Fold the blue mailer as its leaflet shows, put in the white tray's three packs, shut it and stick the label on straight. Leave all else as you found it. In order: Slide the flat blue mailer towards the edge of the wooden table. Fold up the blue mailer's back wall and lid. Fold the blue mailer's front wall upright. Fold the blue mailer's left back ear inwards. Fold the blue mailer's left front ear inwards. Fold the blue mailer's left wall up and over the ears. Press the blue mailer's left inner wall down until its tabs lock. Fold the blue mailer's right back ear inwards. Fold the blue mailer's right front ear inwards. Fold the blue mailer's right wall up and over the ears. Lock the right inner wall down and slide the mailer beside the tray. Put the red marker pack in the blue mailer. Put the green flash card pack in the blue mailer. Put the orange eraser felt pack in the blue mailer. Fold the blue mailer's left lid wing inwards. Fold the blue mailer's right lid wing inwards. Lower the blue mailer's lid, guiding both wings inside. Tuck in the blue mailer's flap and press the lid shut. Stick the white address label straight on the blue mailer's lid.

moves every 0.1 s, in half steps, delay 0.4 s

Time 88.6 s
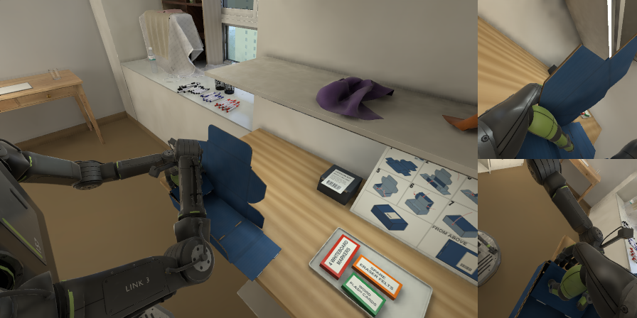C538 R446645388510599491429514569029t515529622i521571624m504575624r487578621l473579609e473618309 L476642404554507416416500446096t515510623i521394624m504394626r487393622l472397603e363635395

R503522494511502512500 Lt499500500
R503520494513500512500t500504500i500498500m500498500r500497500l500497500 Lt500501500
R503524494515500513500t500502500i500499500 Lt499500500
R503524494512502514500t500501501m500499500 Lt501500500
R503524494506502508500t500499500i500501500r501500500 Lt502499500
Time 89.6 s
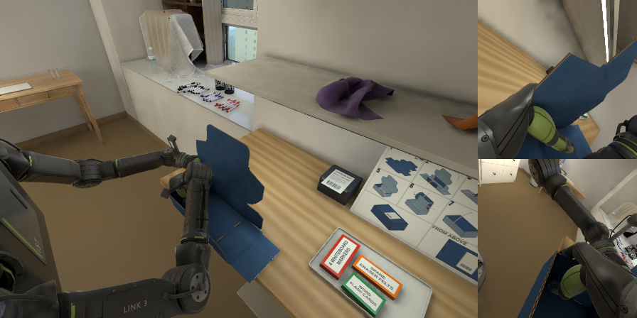C538 R446656388495600504428493569030t515525624i521570625m504571625r488568622l472569609e471628299 L477639403554506416416500446096t515512623i521394624m504394626r487393622l472397603e363634397

R492500503493492493500t501511497i500493498m500496499r500498500l500498500 Lt500499501
R493498502494492492500t501510497i500492498m500496499r500498499l500497500 Lt499501500
R493498502495492493500t501510498r500498499
R496498502495492493500t501511497i500492498m500498500 Lt500500499
R497498500494494492500t500513496i500491498m500497500l500499500 Lt500499500
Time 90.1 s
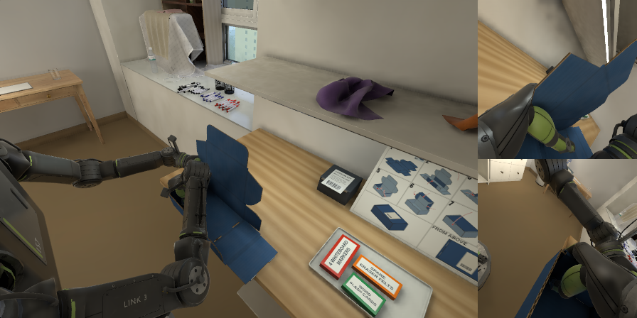C538 R445658389499600501424499565021t515532623i521567625m504569624r487566622l472568609e470627302 L477639403554506416416500446096t516511623i521394624m504394626r487393622l472397603e363634397

R500498497492498490500t500514496i500490498l500498500
R501498496492500490500t500515495m500497499 Lt500497501
R500498497495500493500t500515494i500489497m500497499r500499500l500498500 Lt500496501
R500498497501498501500t501516494i499489497m500497499l500498500
R501498496506500508500i499489497m500497500 L500498497
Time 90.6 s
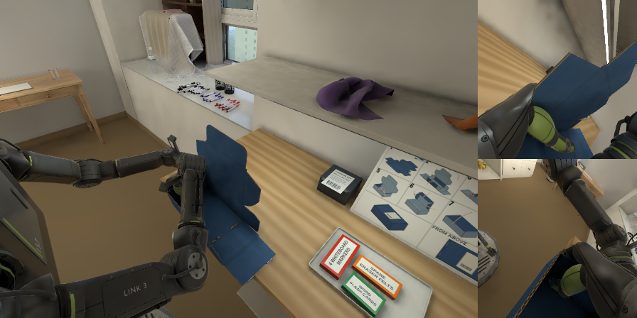C538 R444658390506600495421508560015t516534623i521565624m504564624r487564621l472565610e469624307 L477639403554506416416500446096t515511623i521394624m504394626r487393622l472397603e363634397

R503496494509500511500t501514495i499490497r500499500 L500504497
R503496494511500512500t502516494i500487496m500497499l500498500 L500508497
Rt502517494i500486496m500496499r500499500 Lt500502500
Rt502518493i500485495m500495499r500498500l500498500 Lt500504499
Rt502520491i499484494m500494498l500498500 Lt500505499
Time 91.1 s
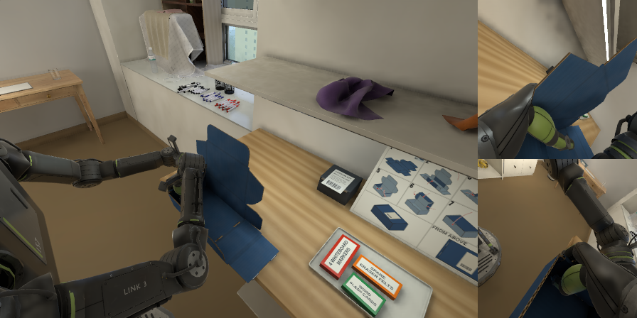C538 R444658389506600495421508561005t515540621i520561624m504560623r487563621l472562609e469623307 L477639403554507416416500446096t515507624i521394624m504394626r487393622l472397603e363634397

Rt502521491i499483494m500494498l500498500
Rr500498500
Rl501498500
R498496496t502522490i499482493m501493497
R497496495r500498500l500498500 L498496496
hold
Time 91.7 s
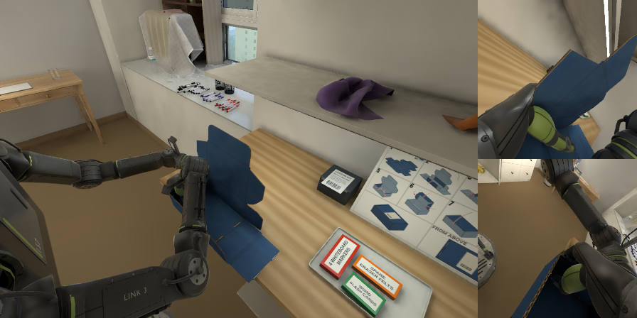C538 R445658389502600499421502561004t515540622i521560625m504558624r487560621l472559609e470625305 L477641403554507416416500446096t515513623i521394624m504394626r487393622l472397603e363635396

hold
Rt502523490r500498500 Lt500499500
hold
hold
Rm500493497r501498499
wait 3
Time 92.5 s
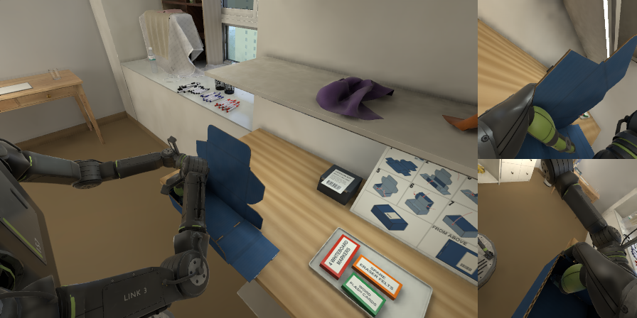C538 R444657389502600499421502561003t516540623i522559625m504558624r488556621l472556609e470625305 L477640403554507416416500446096t515512623i521394624m504394626r487393622l472397603e363635396

Lt500499500
hold
Lt500497500
Lt500497501
Lt500497501
Rm500492496r500499500
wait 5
Lt500501499
hold
hold
hold
Rt502520491i498485494 L500508497
Rt502516494i498487495m500493496 L500518497
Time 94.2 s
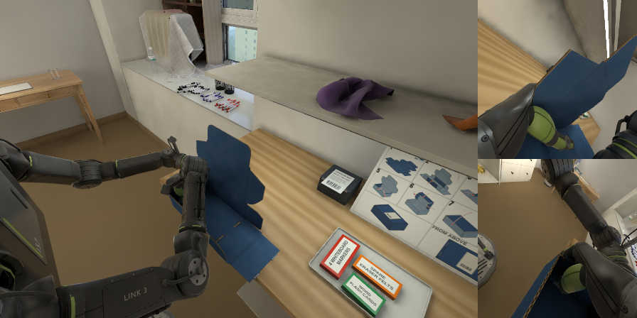C538 R444657389502600499421502561003t515540623i522559625m504558624r488556621l472556609e470625305 L477640403554507416416500446096t515507623i521394624m504394626r487393622l472397603e363635396

R500500497t501513495i499488496m500494497r499500500 L500522500
Rt501511496i500489496 L500520500t500503500
Rt501510496m501495497 L500526500e510500498
Rt501509497 L499530501t494502500
Rt501508497i499491497m501496498 L497526500t491499500
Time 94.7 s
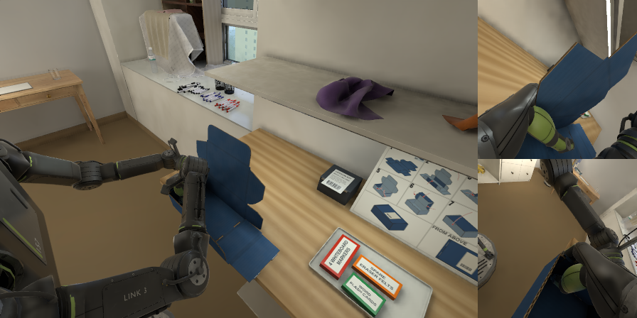C538 R444657389502600499420502561004t515540623i520559625m504558624r488556621l472556609e470625305 L477643403554506416416500446096t516508623i521394624m504394626r487393622l472397603e363635395

L499522499t485496500
Ri499492498 Lt483495501
Rt501509498m500497499 Lt482494501
Rt501508498 Lt483494501
R501498499i500493497 Lt480494500
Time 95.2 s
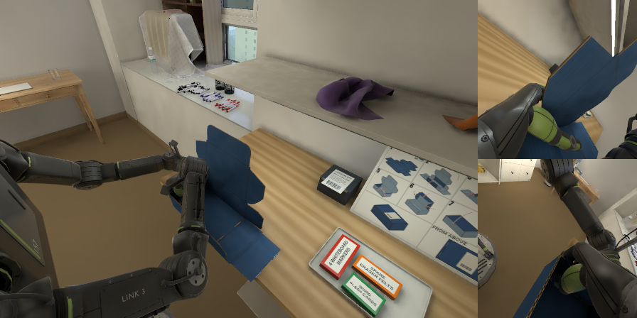C538 R444658389502600499421502561005t515538623i521558625m504557623r487556621l472556609e470625305 L477645403554507416416499445096t527512622i521394624m504394626r487393622l472397603e365635395

Rt502509497 Lt479495500
Lt479496499
Lt479496499
Lt479495498
Lt486497499
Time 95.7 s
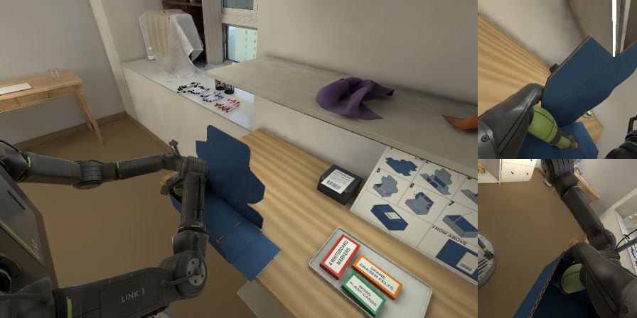C538 R444657389502600499421502561005t515537624i520558625m504557624r487556621l472556609e470625305 L477645403554508416416498445096t523509623i521394624m504394626r487393622l472397603e364635396

Lt489497499
Lt488497499
R501498499 Lt494497500
Lt491495500
Rt501507498i500495499m500498499 Lt492495501
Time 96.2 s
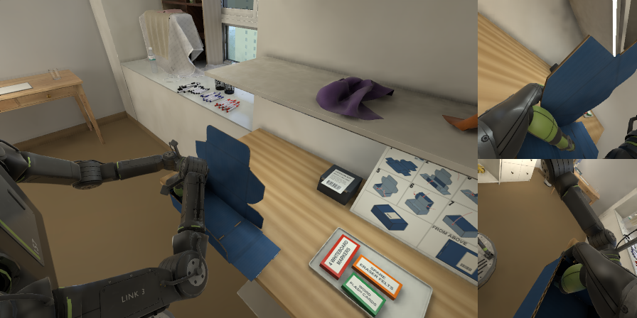C538 R444658389502600499421502561005t515537624i520558625m504557624r487556621l472556609e470625305 L477646403555508417416498445096t517510623i521394624m504394626r487393622l472397603e364635396

R500498500t500503499i500498499m500499499 L497496503t492496501
R499496501t500499500i500501500m500501500r500501500l500501500 L495476503t494496501
R496494502t500497500i500503500m500503500r500503500l500503500 L480464517t495497500
R493492502t500496500i500505500m500505500r500505500l500505500 L458460532t500499500
R492492500t500487500i500512500m500511501r500512500l500514500 L432472549t498501500
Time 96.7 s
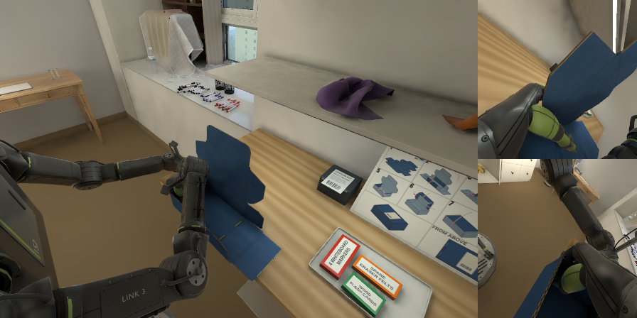C538 R444657389502600499420502561005t515537624i520558625m504557624r487556621l472556609e470625305 L477646403555508417416498445096t519511622i521394624m504394626r487393622l472397603e364635395

R493490499t500489500i500509500l501510500 L414484563t501498502i500505501m500503500r500504500l500503502
R496476499m500507501r500508501l501508500 L406488563506500500500t502488501i500516501m500512499r500512500l500510505e443480522
R500454500l500505500 L404488556513498501500i500515501e430476521
R503434497 L413482522530492505500i500512500m500511500r500510499l500510504
R501420496 L424476480546486509500t500493500m500512501r500511500
